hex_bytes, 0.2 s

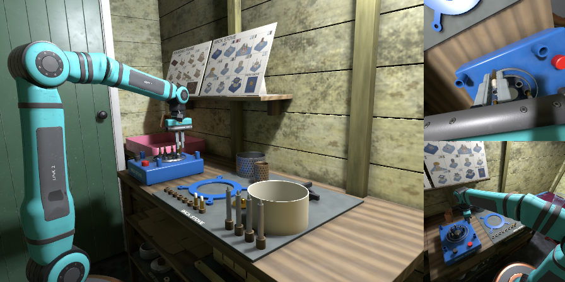R -153 240 1209, 0 100 -1, -91 0 -42, 11. Camera 391, -1 18 98, 100 4 0

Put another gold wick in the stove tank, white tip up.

64C7AE80D800800800EE5
